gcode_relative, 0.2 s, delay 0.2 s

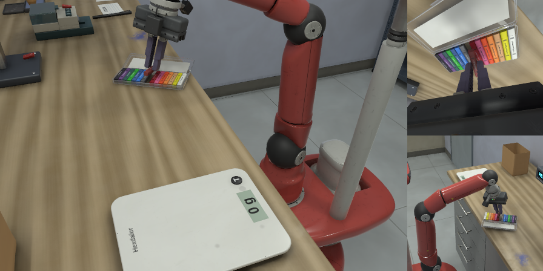R 430 -65 948, 29 4 -96, -73 66 -20, 10. Camera 579 697 1312, -27 -75 -60, -94 34 0

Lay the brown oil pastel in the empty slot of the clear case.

G91 G1 X-0.1 Y-1.3 Z-1.1 A0.0 B0.1 C0.9 S7.6
